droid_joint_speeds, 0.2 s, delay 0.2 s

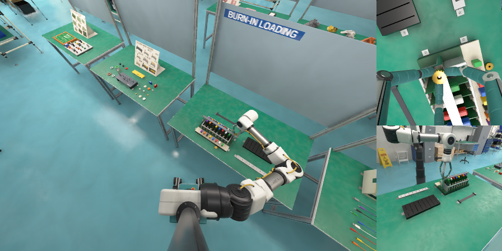R joints 48 65 -55 107 72 -91 -59, 518 -407 169, 0 0 -100, -11 99 0, 19, tips 0 -15 199, 13 9 199, -15 8 200. Torso joints 491. Base. Camera 41 -9 1197, 47 2 -88, 3 -100 -1

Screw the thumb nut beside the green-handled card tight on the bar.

[-0.13, -0.05, 0.18, -0.01, -0.05, -0.08, 2.09, 0.98, 0.000, 0.000, 0.000, 0.000, 0.000, 0.000, 0.000, 0.000, 0.000, 0.000, 0.000, 0.000, 0.00]
